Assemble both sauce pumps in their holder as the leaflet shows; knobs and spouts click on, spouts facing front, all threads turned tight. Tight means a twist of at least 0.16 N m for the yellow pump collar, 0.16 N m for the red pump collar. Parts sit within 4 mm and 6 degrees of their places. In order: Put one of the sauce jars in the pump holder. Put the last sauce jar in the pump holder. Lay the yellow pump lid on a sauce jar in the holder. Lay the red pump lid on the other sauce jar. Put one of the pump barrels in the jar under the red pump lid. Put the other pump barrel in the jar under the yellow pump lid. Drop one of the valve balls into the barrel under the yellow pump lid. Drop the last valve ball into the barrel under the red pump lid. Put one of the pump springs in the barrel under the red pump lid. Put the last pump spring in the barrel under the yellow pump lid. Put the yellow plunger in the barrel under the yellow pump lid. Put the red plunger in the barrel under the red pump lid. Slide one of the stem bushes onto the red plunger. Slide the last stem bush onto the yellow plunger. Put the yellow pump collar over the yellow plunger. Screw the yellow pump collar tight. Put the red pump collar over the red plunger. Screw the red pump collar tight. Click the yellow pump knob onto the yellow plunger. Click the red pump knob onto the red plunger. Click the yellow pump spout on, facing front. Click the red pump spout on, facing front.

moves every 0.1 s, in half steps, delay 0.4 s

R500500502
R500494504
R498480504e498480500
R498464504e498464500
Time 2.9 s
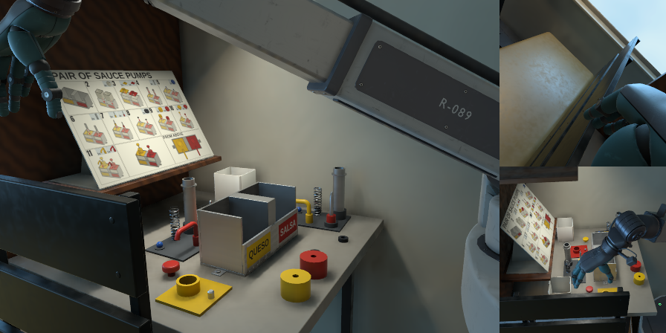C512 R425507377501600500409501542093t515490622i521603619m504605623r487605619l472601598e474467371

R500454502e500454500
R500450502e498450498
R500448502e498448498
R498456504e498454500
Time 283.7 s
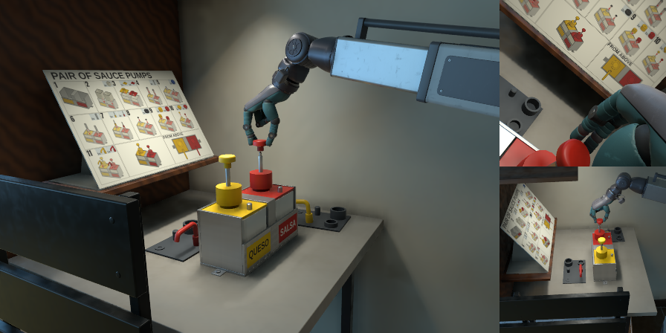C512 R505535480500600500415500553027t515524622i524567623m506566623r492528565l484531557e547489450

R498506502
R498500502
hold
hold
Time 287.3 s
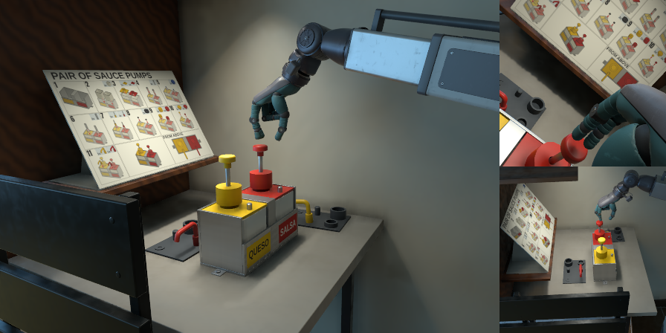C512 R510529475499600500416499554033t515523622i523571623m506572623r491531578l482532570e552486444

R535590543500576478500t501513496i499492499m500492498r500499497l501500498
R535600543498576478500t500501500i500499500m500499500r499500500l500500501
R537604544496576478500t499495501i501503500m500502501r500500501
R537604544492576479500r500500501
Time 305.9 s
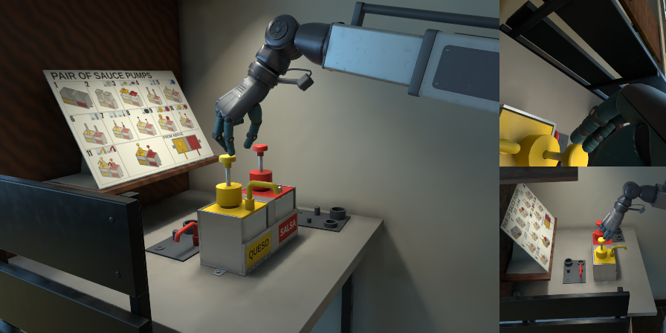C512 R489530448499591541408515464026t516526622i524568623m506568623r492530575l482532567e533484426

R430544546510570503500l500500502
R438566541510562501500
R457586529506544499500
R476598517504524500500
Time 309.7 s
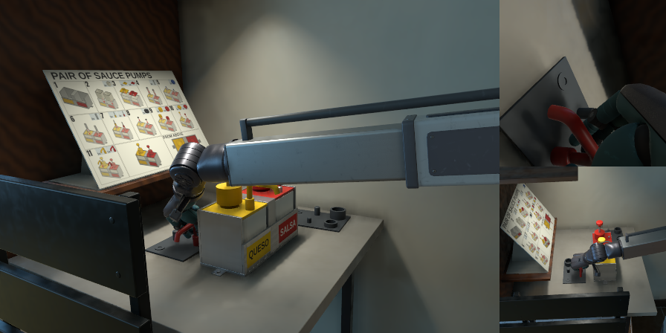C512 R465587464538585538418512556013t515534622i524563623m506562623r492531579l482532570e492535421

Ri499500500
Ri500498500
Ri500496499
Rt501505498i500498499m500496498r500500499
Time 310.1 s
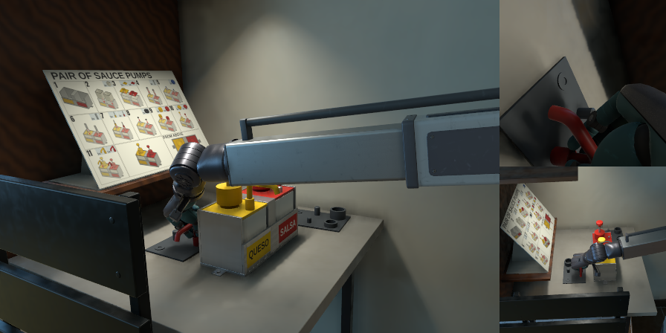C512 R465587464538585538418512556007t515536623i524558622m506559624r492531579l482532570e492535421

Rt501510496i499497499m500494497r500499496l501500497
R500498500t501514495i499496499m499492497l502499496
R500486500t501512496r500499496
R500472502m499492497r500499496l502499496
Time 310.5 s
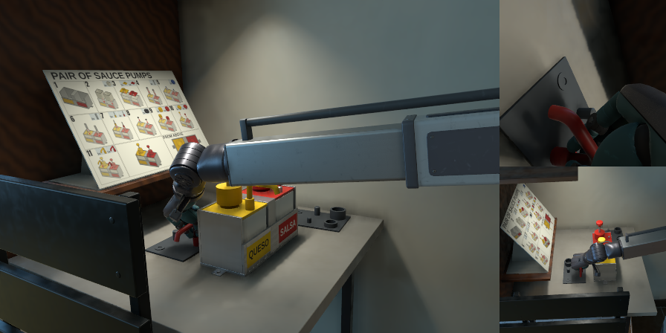C512 R465587464538585538418512556006t515535622i524554621m506559623r492531579l482532570e492535421

R500456502t500511496i499495498m500491496r500499496l501499496
R500442502t500512496r500499496l501499496
R500418500r500499496l501499496
R500394502i499498499m499490496r500499496
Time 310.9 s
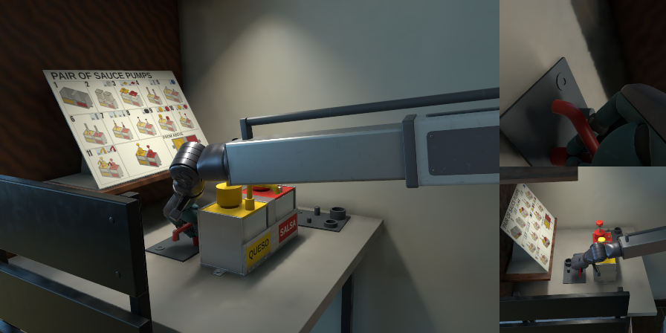C512 R465586464538585538418512556002t516538621i523553621m506559623r492531575l483531567e492534421

R500382502t500512495i499499500r500499496l500500498
R504378502500498500500r500499496l500501498
R518382500500488500500
R538390498498476500500r500500496l500501499
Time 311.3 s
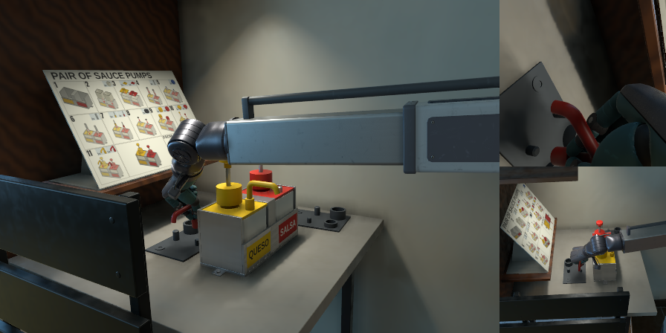C512 R465569464538585538418511556001t516538622i523550620m506558623r492529570l484530561e493517421

R574420496498454500500
R604454495496434500500
R618486497494426501500
R619506501494420499500t499512495r500501497l501500500
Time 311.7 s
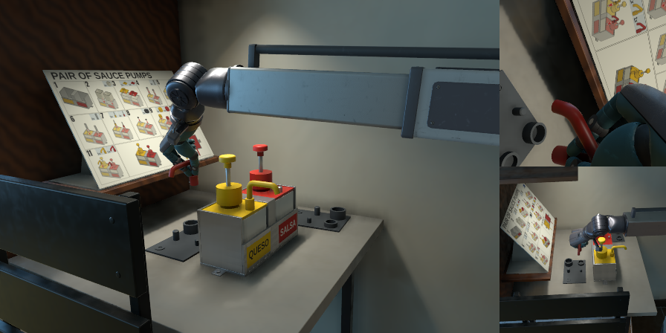C512 R467543464535585540415511551001t516538622i523551620m505558623r492528567l483530558e499495422

R612516510494418499500
R598518518494418497500
R586518529493420495500
R576522536491420495500
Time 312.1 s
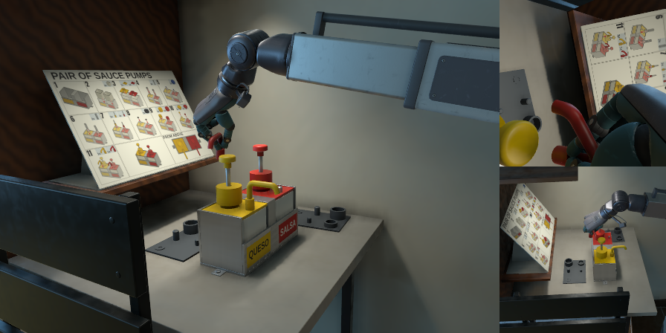C512 R489534463512587549401512503001t516538622i523551620m505558623r492528565l483531557e534490428

R566538537493426495500
R554552532495438494500t498512496
R532554521496462496500
R511544509498486496500
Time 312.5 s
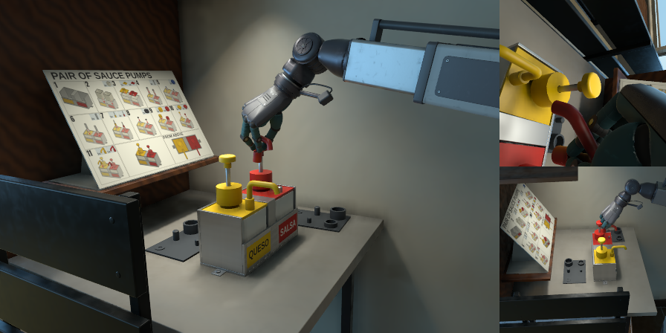C512 R509537467483588544418512445001t515538622i523551620m505558623r493529564l483531557e555493447

R500526502
R498510502
hold
R500500502498500500500
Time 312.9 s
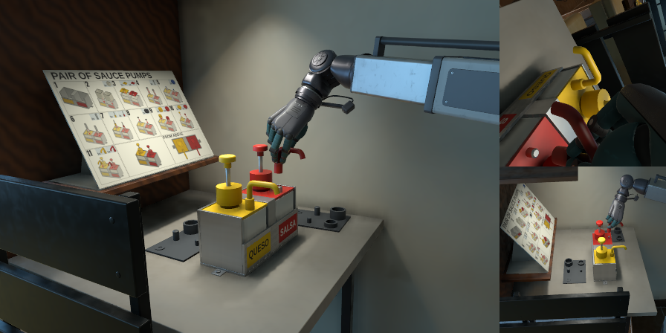C512 R518546472470589533444511418001t515538622i522551620m505558623r493529564l483531557e560499459

hold
Rt498512495i501500500
R498502500
hold
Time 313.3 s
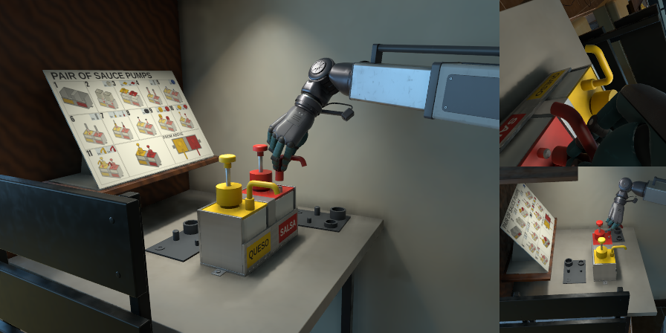C512 R518549472471590533445512418001t515538622i522551620m505558623r493529564l483531557e559501460

hold
R496502500
hold
hold
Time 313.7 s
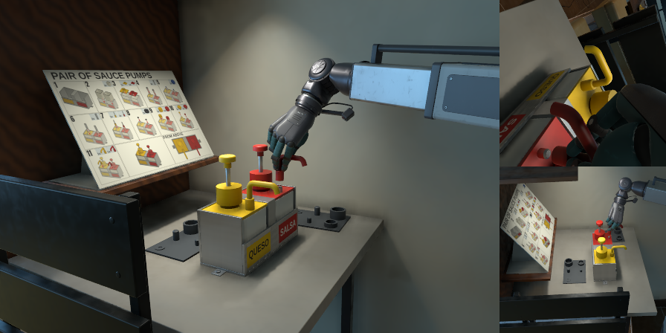C512 R518549472470590532445511417001t515539622i524551620m505558623r493529564l483531557e559501460

R500500500
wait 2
R498502500502498498500
R498506500502496498500
R498508500502496498500
R500508500502496498500
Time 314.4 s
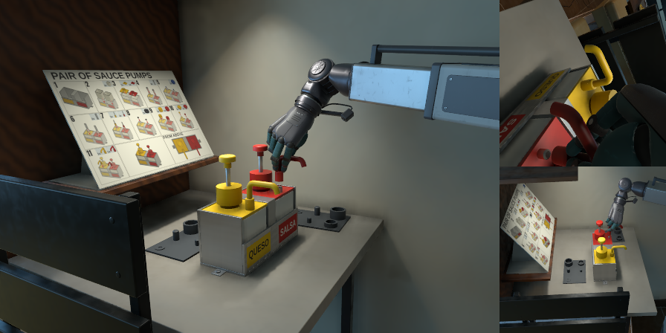C512 R518549472470590532445511417001t515539622i524551620m505558623r493529564l483531557e559502460

R500510500504494498500
R498510500504494498500
R498510500502496498500
R498512500
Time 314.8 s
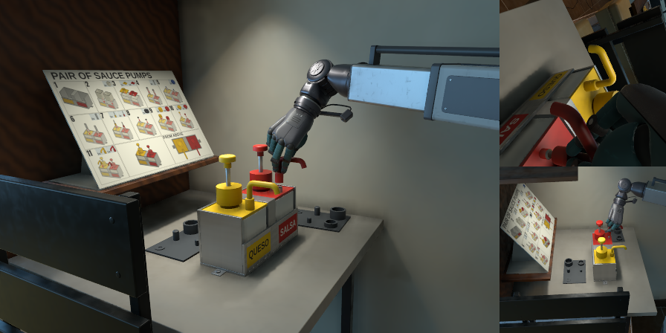C512 R518551472471590533447513416001t515539622i524551620m505558623r493529564l483531557e558502460

R498512500500498498500
R498510500
R500510500
R500510500
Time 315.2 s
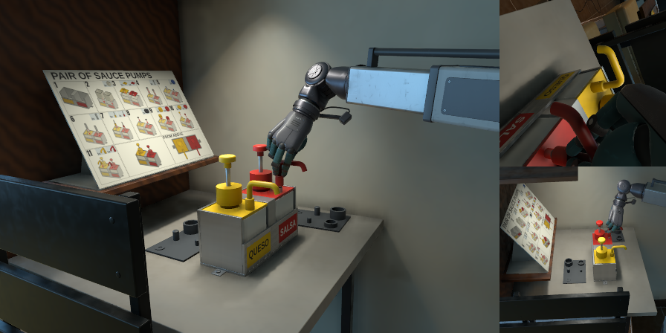C512 R518553472471590533450516415001t515539622i524551620m505558623r493529564l483531557e557503460

R498510500
R498510500
R498510500
R498500502
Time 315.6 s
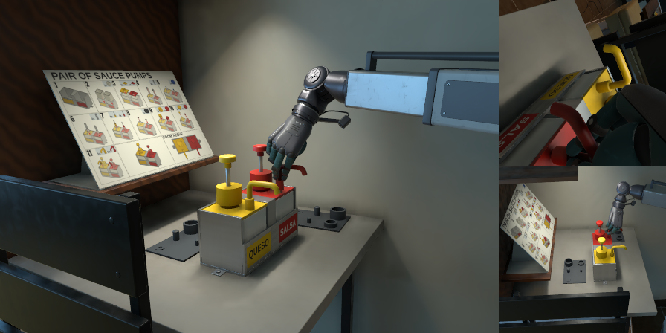C512 R518555472471590533451516414001t515539622i524551620m505558623r493529564l483531557e557506460

hold
hold
Rt498513494m500489495
hold
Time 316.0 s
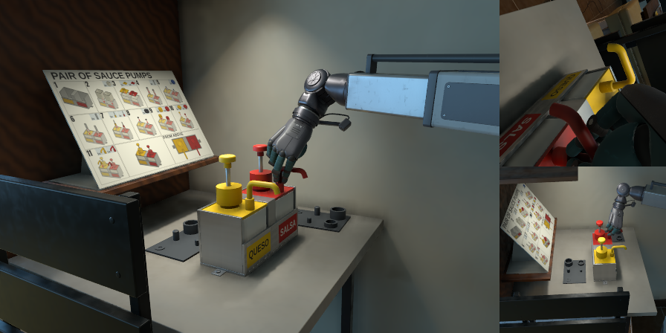C512 R518557472471590533451516414001t514538622i523550620m505558623r493529564l483531557e557507460

hold
R500500498500504502500
R502502496500506504500
R502506498500504504500
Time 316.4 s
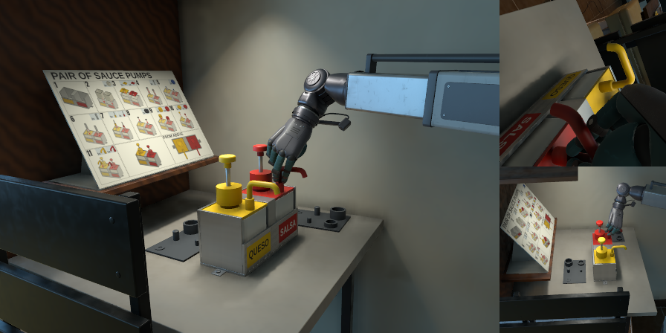C512 R518556472471590533451516414001t514538622i524551620m506558623r493529564l483531557e557506460

R500510500500502502500
R500514500500502502500
R498516500t499513495i499498499m500490495
hold
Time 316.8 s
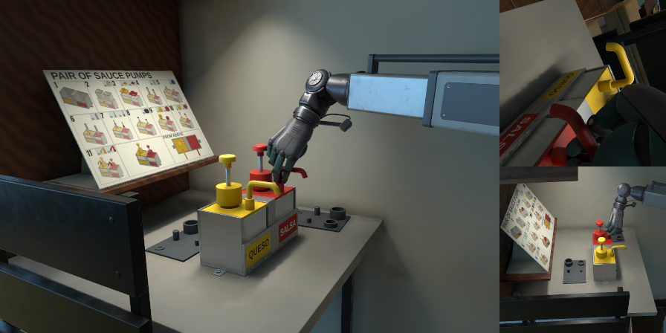C512 R518556471471589534448515416001t514538622i524551620m506558623r493529564l483531557e559507459

hold
hold
Rt502514495m500490496
hold
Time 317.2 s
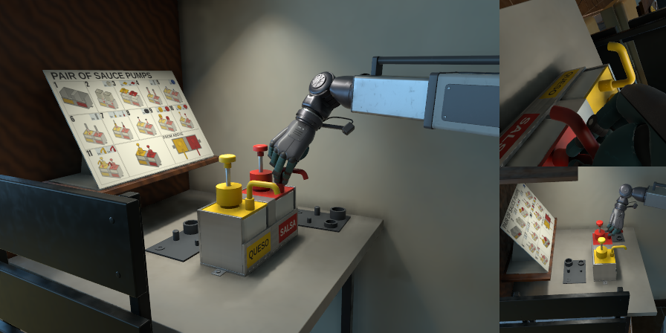C512 R518557471469589535447514416001t512537621i523550620m506558623r493529564l483531557e559508458

hold
hold
Rt504514495m499490496
hold
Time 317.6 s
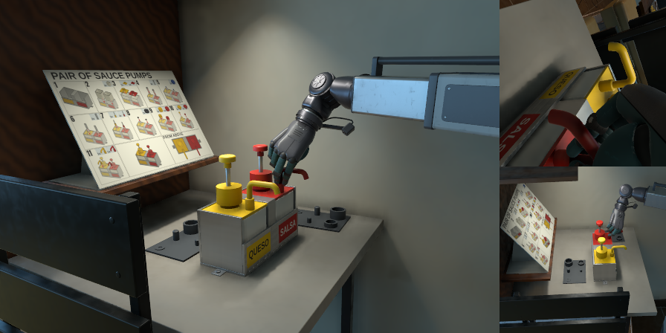C512 R518557471469589535447514416002t512537621i523550620m506558623r493529564l483531557e559508458

hold
hold
hold
R498512502500502498500
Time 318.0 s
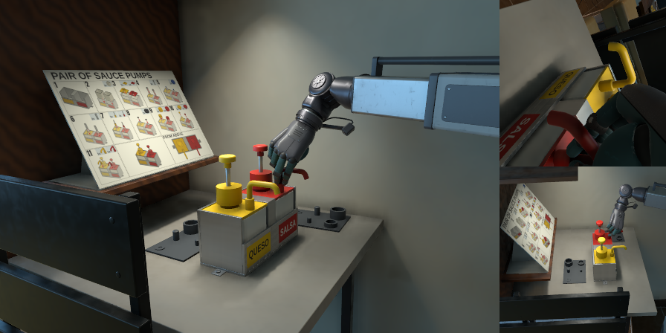C512 R518557471469589535447514416002t512537621i523550619m507558623r493529564l483531557e559508458

R496512502500504498500
R496510502500504498500
R496510504500506498500t504514495i499498500
R496510504500506500500
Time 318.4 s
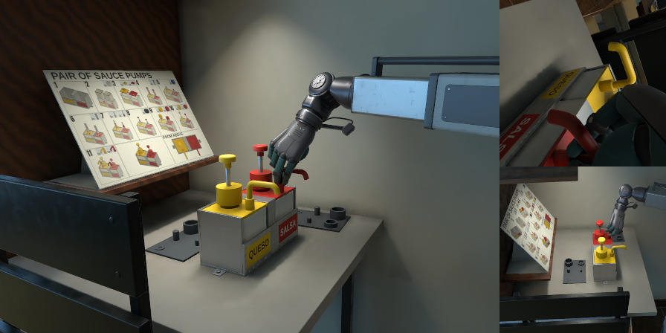C512 R518557471469589535447514416002t513537622i523550619m506558623r493529564l483531557e559508458

R498512502500506500500
R496512502500506498500
R496510504500506498500
R496510504
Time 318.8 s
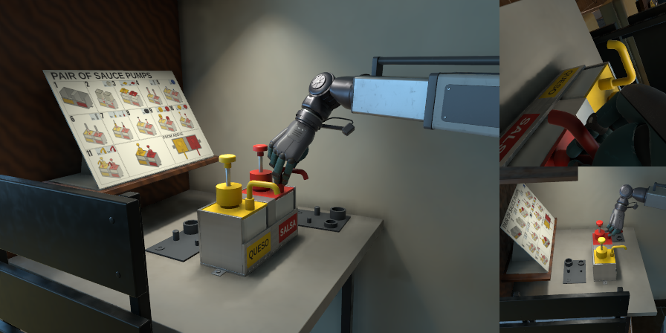C512 R518558471471589536444515418001t513537622i523550619m506558623r493529564l483531557e559508457

R498512504
hold
hold
hold
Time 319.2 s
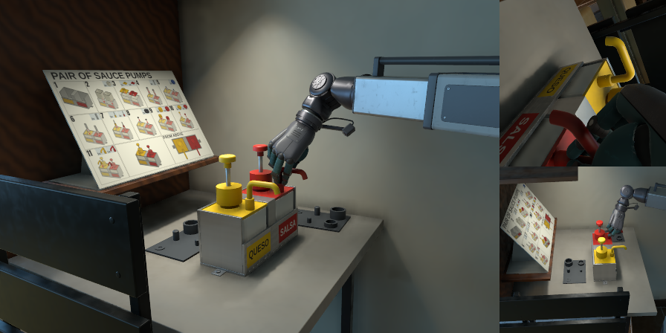C512 R518558471473589537441515421001t514537622i522549619m506557623r493529564l483531557e559508456

hold
R498512504500496498500
hold
R496516504500496500500
R496518504
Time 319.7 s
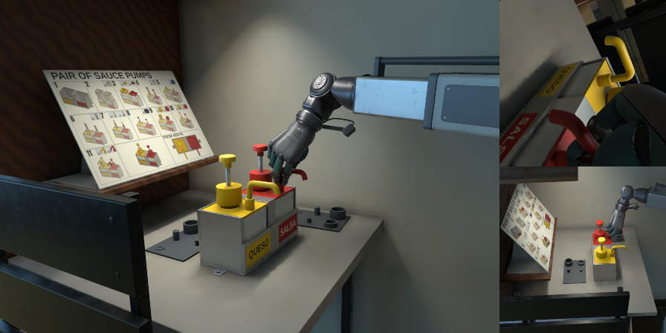C512 R518558471473589537441515421001t514537622i522549619m506557623r493529564l483531557e560508456

Rm500493497
hold
hold
hold
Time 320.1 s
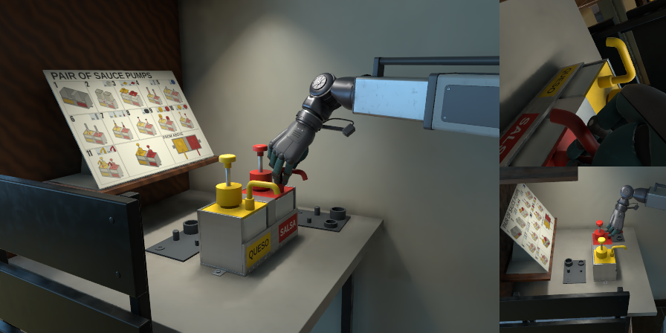C512 R518558471471589537443515419001t514537622i522549619m506557622r493529564l483531557e560509456

R498520504
R498522504500498498500
hold
R498522504498498496500
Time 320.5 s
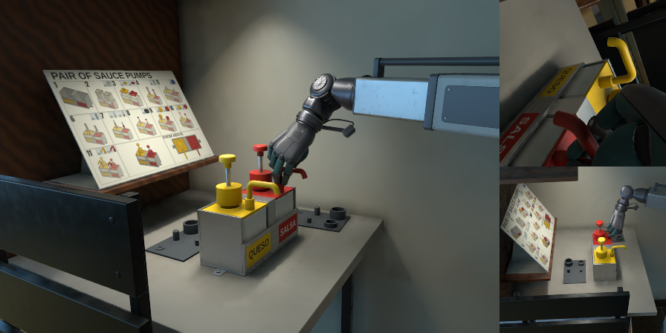C512 R518558471471588537443514419001t514536622i522548619m506556622r493529564l483531557e560509456

hold
hold
hold
R499526506500498498500
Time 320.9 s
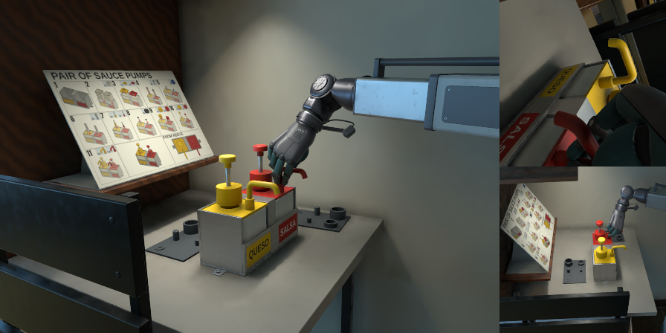C512 R518558471470588537443514419001t514536622i522548619m506556622r493529564l483531557e560509456

R499530506500496498500
hold
hold
R499534506498496496500t503514496i501501501m500495499r499500499
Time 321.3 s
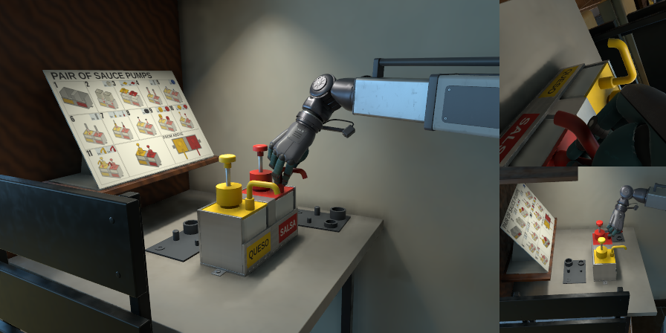C512 R518558471470588536444514419001t514536622i522548619m506556622r493529564l483531557e560509457

R499536508t502511497i501503501m500496500l500500502
R499536508499496494500t502510497m500497500r499500501l500500504
Rr499501503l500500505
hold
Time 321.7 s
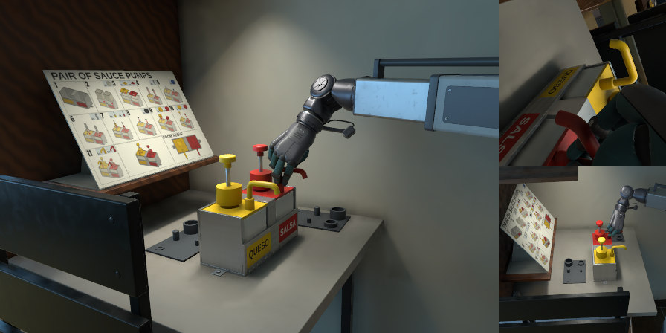C512 R518558471469588536445514418001t514535622i522548619m506556621r493529564l483531557e559510457

R499534508498500496500
R499532508r500500501l501500503
R499524508
R499514508
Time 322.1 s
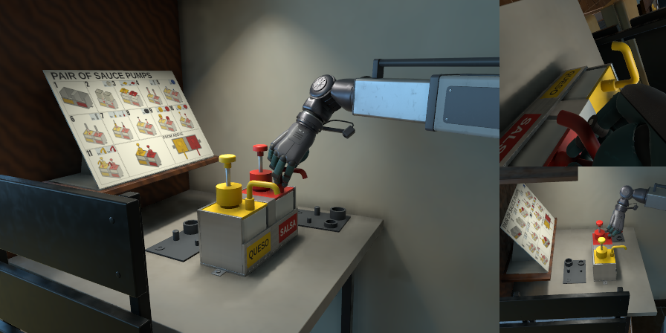C512 R518559470469588536447515417003t513534622i523551620m505555621r492529566l483531559e559510457

R499504508
R499496506
R496496504
Rt501510497i500499500m500493497r500500498l501501500
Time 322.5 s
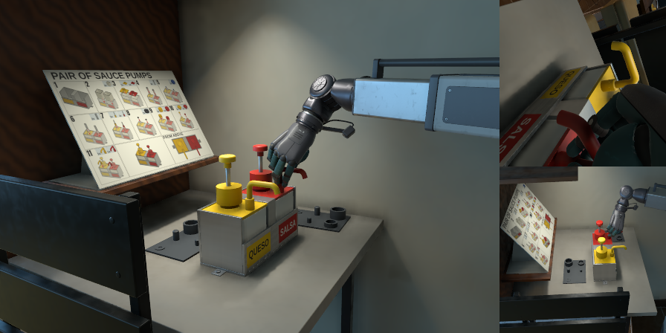C512 R518558471469588535447515417003t513535622i523551620m505555622r492530570l483530562e559509457

R498498502t500511496i500498499m500491496r500500497l501501499
R498500502
Rt499513495i499498499m499489495r500499496l501500498
hold
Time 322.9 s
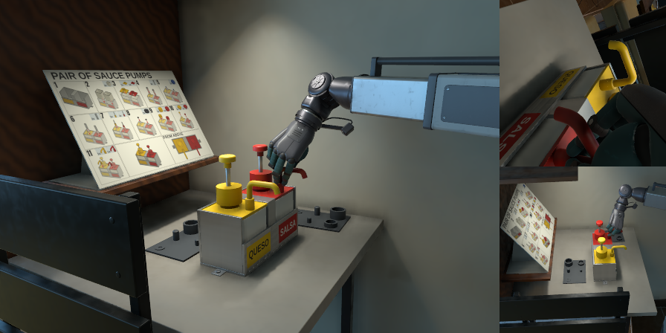C512 R518558471470589535447515417002t516537622i523551620m506558623r492530570l483531562e559508458

R498506502r500500496l501500498
hold
hold
Rt499513495r500500497l500500499
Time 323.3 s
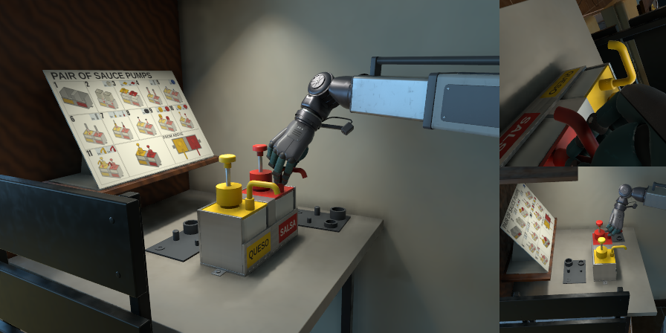C512 R518557471470589535447515417001t516538622i523550619m506557623r492529567l483531559e559508458

hold
R498502502
hold
hold
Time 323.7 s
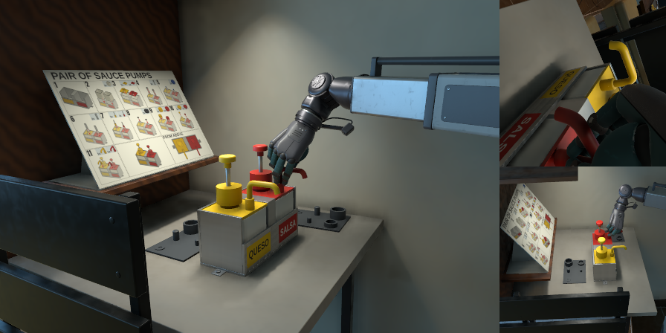C512 R518558471470589535447515417001t515538622i523550619m505557623r492529565l483531558e559508458

hold
R498500500
Rt498513495i500499500
Rm500488494
hold
R498502502t498510497i500501500m500491496
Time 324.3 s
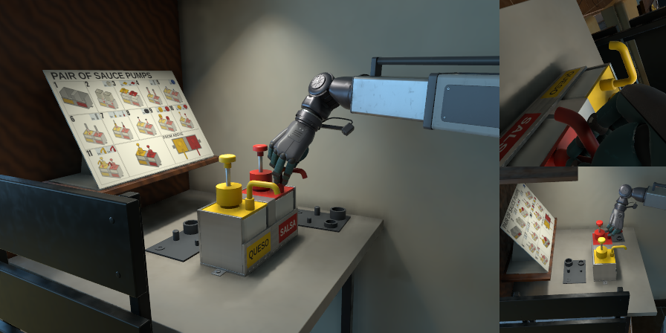C512 R518558471470589535447515417001t515538622i522550619m505557623r492529564l483531556e559508458

Rt499503499i500501500m500497499r500500499
R496504502500502500500t500500499m499500500r500499500
Rt500499500m499501500r499500500
R496504502500502500500i500501501r500501500
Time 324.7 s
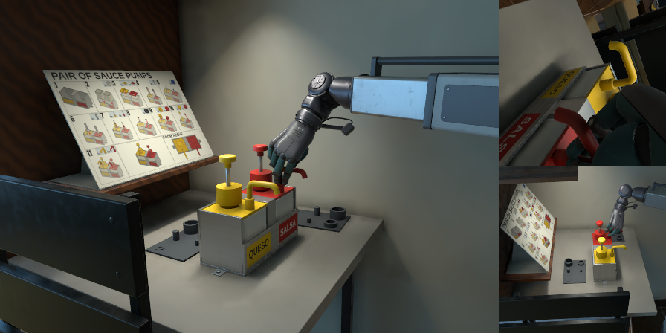C512 R518558471470589535447515417001t515538622i523550620m506557623r492529564l483531556e559508458

Rt500499500i500502501m500501500r500501500
R496500502500502500500t500497500i500504502m500503500
R496484502t499493500i501512503m500508500r500500503l500500504
R498464502500498500500t500490500i501519503m501510499r499500507l500500505
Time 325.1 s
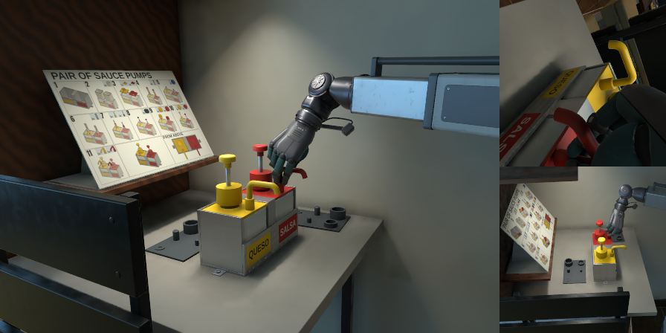C512 R518558471470589535446515417003t515536622i523550619m505559623r492529564l483531556e559508458

R500440500t500490500i501518502m501510500r499501506l500501509
R502418500500498500500t500490500i500513500m501510500l500500505
R506396495t500490500i500510499m500510500r500501503l500500506
R511380493t500489500i500510499m500510500r500501503l500500505
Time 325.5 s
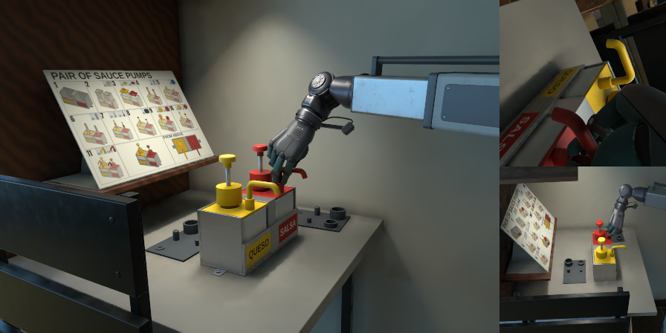C512 R518555471471589535445515418014t515531622i523558622m505564623r493529566l483531558e559505458

R515376492t500488500i500511500m500510500r500501503
R513386493t500493500r499501503
R510426495l500501502
R506468497r500500502l500501502
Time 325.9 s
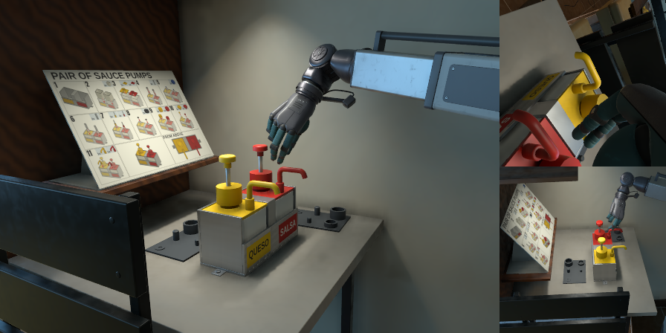C512 R519535471470589535446515417042t515519622i523576623m506577623r492530573l482531566e560486457

R502492500
hold
hold
R498500500l500501501
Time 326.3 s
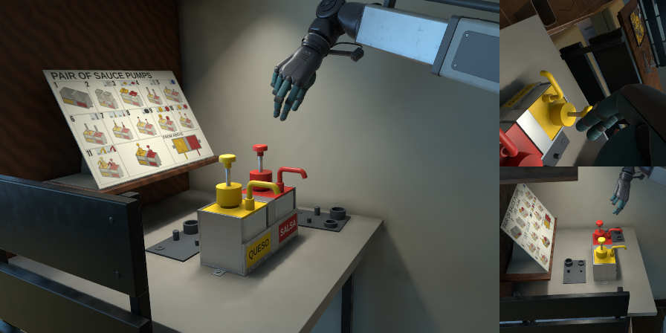C512 R522515469470589535447515417059t515510622i523585623m506585623r491532577l482531569e562472456

hold
hold
hold
hold
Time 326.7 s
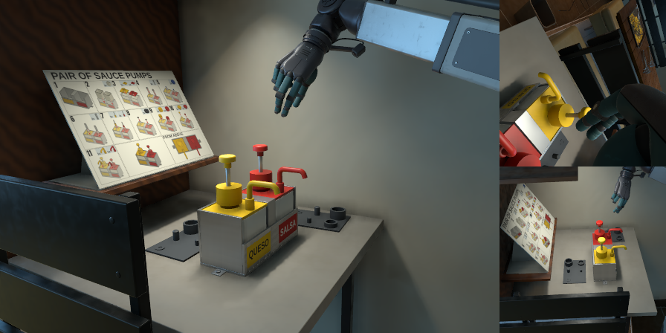C512 R522514469470589535447515417060t515510622i523585623m506585623r492532578l482532570e562472456

hold
hold
hold
hold
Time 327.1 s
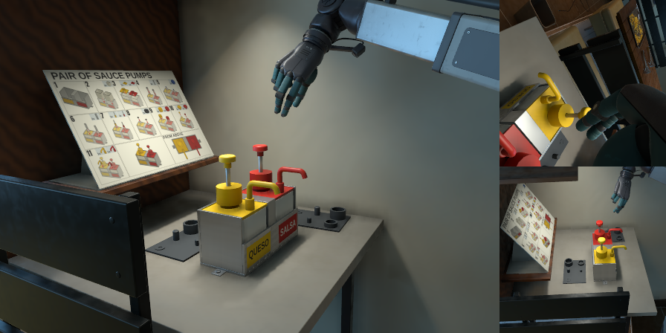C512 R522514469470589535447515417060t515510622i523585623m506585623r492532578l481533571e562471456

hold
hold
hold
hold
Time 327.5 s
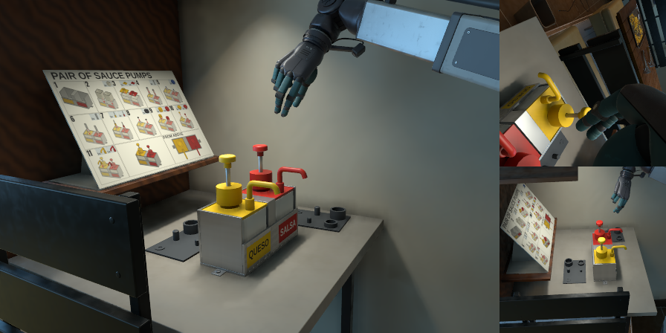C512 R522514469470589535447515417060t515510622i523585623m506585623r492532578l481533571e562471456

done
